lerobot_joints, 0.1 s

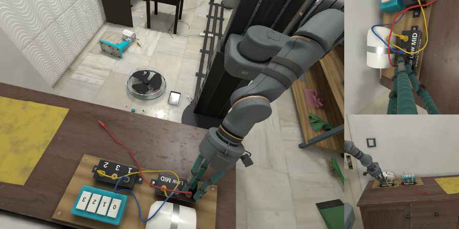R joints -71 107 51 83 38 15 -33, 635 -171 71, 57 -22 -79, -62 -74 -24, 27. Torso joints 707. Camera 709 -266 594, -52 -3 -85, -20 98 9
{"j1.pos": -71.3, "j2.pos": 106.9, "j3.pos": 50.7, "j4.pos": 82.6, "j5.pos": 38.1, "j6.pos": 15.3, "j7.pos": -33.3, "grip.pos": 21, "t1.pos": 706.7}

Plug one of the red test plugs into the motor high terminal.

{"j1.pos": -71.5, "j2.pos": 107.2, "j3.pos": 50.7, "j4.pos": 82.6, "j5.pos": 38.2, "j6.pos": 15.4, "j7.pos": -33.5, "grip.pos": 22, "t1.pos": 706.7}
